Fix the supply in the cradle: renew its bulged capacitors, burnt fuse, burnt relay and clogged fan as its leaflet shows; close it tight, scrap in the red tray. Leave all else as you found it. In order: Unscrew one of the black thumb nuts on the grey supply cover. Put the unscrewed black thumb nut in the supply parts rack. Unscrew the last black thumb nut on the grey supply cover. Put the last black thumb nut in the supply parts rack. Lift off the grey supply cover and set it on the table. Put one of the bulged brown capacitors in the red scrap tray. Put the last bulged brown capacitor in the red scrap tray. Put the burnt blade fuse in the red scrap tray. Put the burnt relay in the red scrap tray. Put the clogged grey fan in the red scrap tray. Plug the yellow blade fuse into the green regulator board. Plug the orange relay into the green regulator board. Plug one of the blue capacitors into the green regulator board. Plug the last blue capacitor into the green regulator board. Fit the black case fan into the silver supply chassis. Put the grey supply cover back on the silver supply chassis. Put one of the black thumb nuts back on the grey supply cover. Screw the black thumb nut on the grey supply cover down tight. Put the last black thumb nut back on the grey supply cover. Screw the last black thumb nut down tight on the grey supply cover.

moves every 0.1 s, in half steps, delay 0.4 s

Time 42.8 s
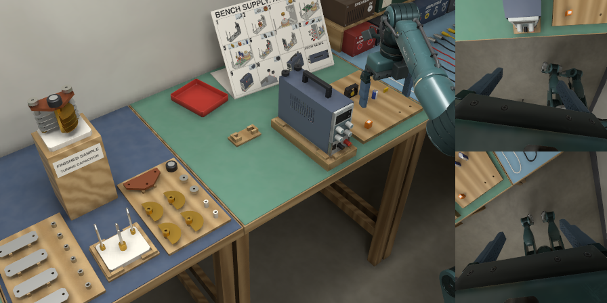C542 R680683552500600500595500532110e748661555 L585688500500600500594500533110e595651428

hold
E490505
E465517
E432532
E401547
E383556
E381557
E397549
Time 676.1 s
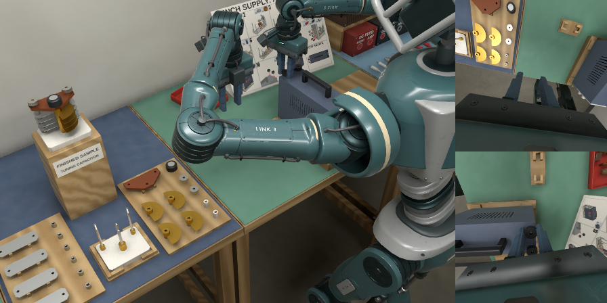C542 R531708562499600501430499572022e604660574 L490688499500600500582500557034e476650428

hold
hold
hold
hold
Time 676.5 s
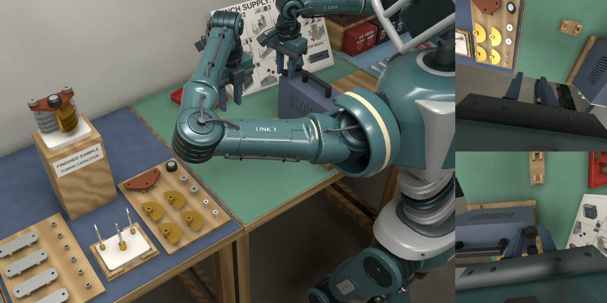C542 R531708562499600501430499572035e604660574 L490688499500600500582500557034e476650428

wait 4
R500500500500490500500
R500500500500466500500
R500500500500448500500
R500500500500440500500
R500500500500438500500
R500500500502440501500
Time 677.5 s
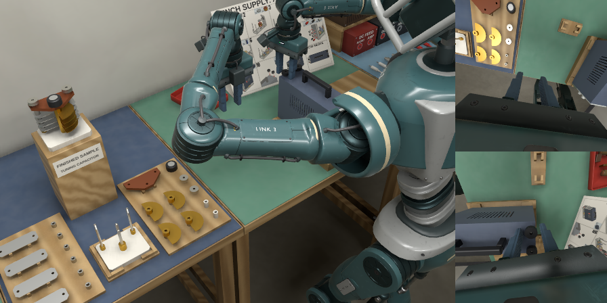C542 R531708562499600501422499563035e604660574 L490688499500600500582500557034e476650428

R498500499502440501500
R498500499500440500500
R498500499500440500500
R500500500500440500500
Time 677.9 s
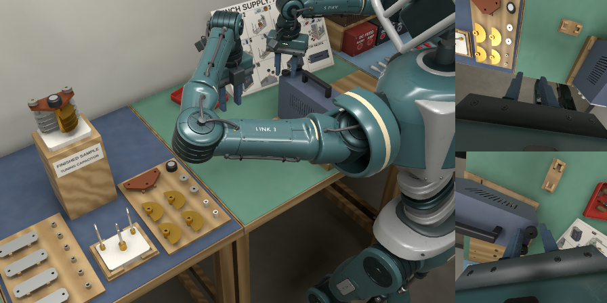C542 R531708562499600501404499527035e605661574 L490688499500600500582500557034e476650428

R500500500500438500500
R500500500500438500500
R500500500500440500500
R500500500500440500500
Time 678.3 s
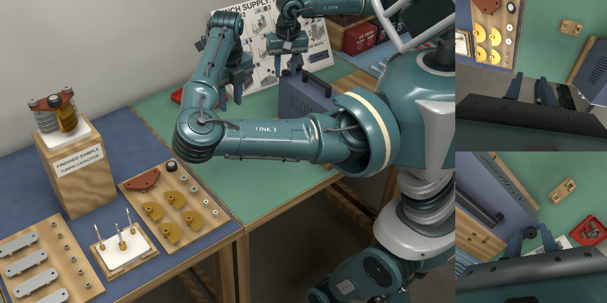C542 R530708562498600500403498476035e605661574 L490688499500600500582500557034e476650428

R500500500500440500500
R500500500502440501500
R500500500502440501500
R502500501500440500500
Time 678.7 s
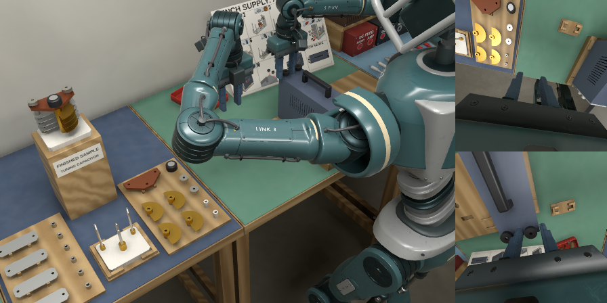C542 R530708562498600500424498435035e605662574 L490688499500600500582500557034e476650428

R502500501500438500500
R500500500500438500500
R498500499500440500500
R498500499500440500500
